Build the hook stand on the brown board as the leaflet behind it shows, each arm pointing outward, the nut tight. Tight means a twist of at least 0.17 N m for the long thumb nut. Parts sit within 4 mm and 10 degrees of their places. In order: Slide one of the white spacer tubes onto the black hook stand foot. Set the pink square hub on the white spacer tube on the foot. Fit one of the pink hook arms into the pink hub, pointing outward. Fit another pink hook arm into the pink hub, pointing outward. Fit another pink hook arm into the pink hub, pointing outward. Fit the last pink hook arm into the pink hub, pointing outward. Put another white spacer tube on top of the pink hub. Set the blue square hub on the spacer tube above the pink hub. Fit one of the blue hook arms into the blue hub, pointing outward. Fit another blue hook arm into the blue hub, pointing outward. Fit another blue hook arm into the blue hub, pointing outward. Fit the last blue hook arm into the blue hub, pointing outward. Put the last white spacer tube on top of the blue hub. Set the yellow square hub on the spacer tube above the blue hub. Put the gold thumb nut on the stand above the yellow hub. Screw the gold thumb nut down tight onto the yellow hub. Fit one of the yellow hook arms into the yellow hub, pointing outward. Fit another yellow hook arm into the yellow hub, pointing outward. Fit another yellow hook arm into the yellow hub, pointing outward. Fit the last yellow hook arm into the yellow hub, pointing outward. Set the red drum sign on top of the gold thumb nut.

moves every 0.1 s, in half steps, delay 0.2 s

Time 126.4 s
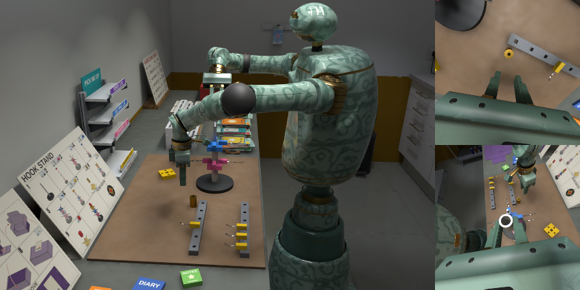C523 R499612606495571430400500507023e533590709 L472665553500600500513500401030e515577504

R499502456
R499506465
R500512478
R501516492
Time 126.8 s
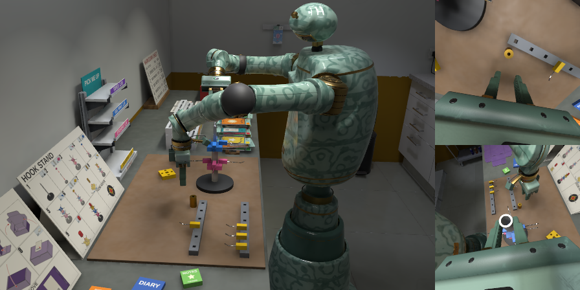C523 R498612596495571430400500507023e527590701 L472665552500600500513500401030e515577504

R501520498
R502522501
R502520501
R500518500
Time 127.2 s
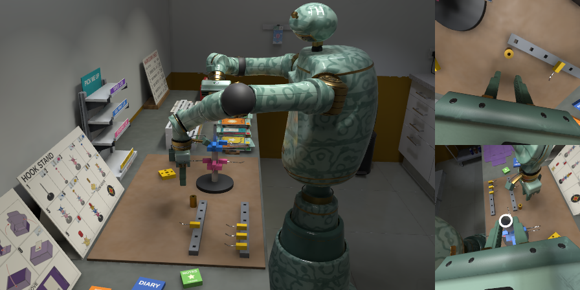C523 R498616594495571430400500507023e526592698 L472665553500600500513500401030e515577504

R500512500
R502506501
R502502501
hold
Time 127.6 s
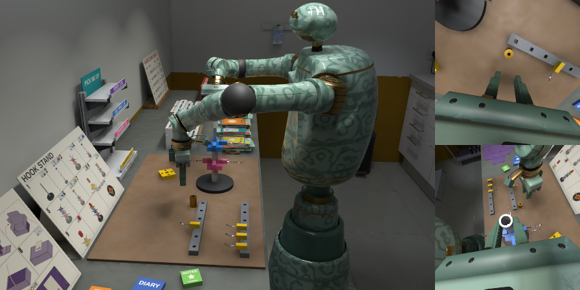C523 R498620594495571430400500507023e526594699 L472665552500600500513500401030e515577504

hold
R500514500
R500530500
R502550501
R502564501
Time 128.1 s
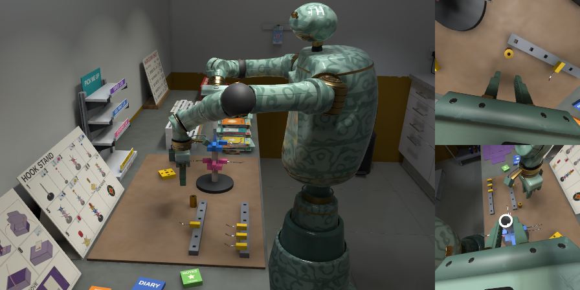C523 R498621594495571430400500507023e526595699 L472665552500600500513500401030e515577504

R502558501
R500544500
R500528500
R500514500
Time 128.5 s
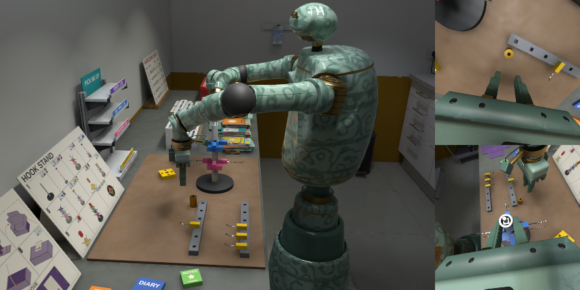C523 R498633594495571429400500506023e528602699 L472665553500600500513500401030e515577504

R502506501
hold
hold
R502500501500500500540
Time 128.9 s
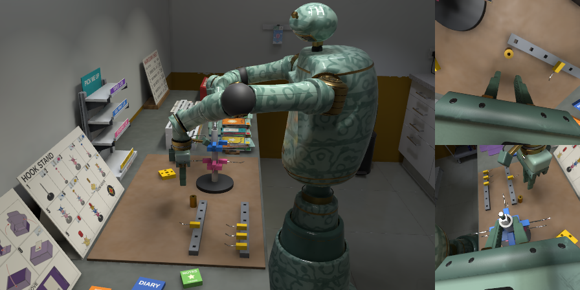C523 R498637594495571429400500507023e529604699 L472665552500600500513500401030e515577504

R502500501502500501540
R502500501502500501540
R501498498500500500517
hold
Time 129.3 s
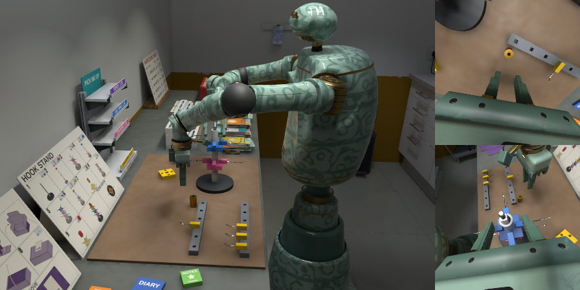C523 R498638594495571430400499507065e529604699 L472665553500600500513500401030e515577504

hold
R501498503
R503492508
R502484516
R501476524
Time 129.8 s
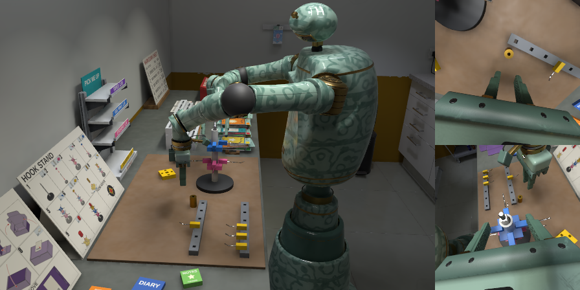C523 R498637594495571430400499507076e529604699 L472665552500600500513500401030e515577504

R493474538503506499500
R482478555504512500500
R461492564510522498500
R435508568515536495500
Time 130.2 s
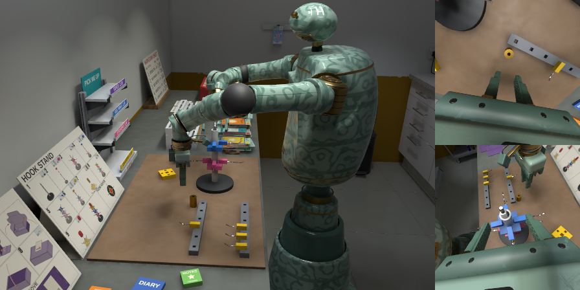C523 R498633600494571430400500509076e531601703 L472665552500600500513500401030e515577504

R414528562519548495500
R398548547520558493500
R396566526519562491500
R400580506517562490500
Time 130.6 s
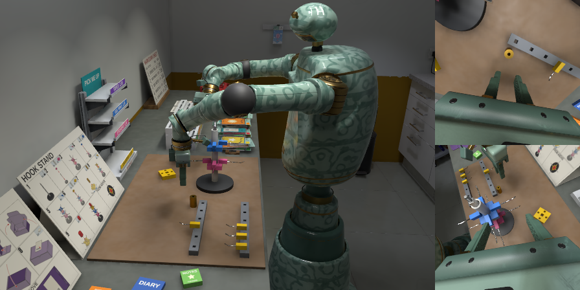C523 R484635614480578441406500533076e533597707 L472665553500600500513500401030e515577504

R412594494515558489500
R427606487513554490500
R446606489508548492500
R463598491507540494500
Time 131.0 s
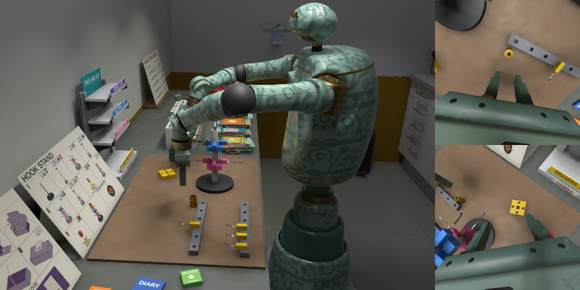C523 R463652617465587465430501571076e525601694 L472665552500600500513500401030e515577504

R475580492504530495500
R487556495503518499500
R495532496502510501500
hold
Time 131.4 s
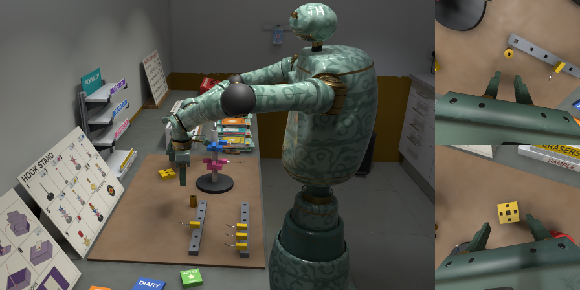C523 R453673615463591480454501589076e521610679 L472665553500600500513500401030e515577504

R503502499
hold
hold
R498508499
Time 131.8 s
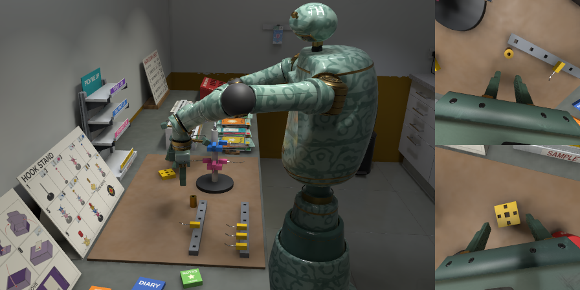C523 R452677615462591483458500591076e522612676 L472665552500600500513500401030e515577504

R494518498
R490528494
R486534492
R486536492
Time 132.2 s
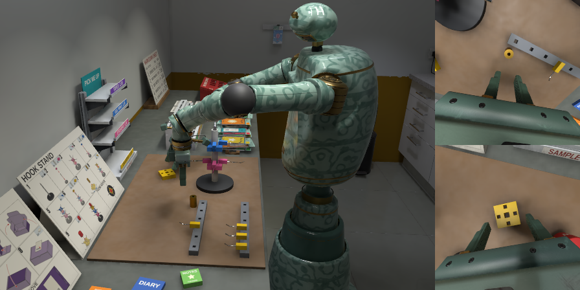C523 R452679615462591483458500591076e522613675 L472665552500600500513500401030e515577504

R488530493
R493518497
R496510498
R498504499
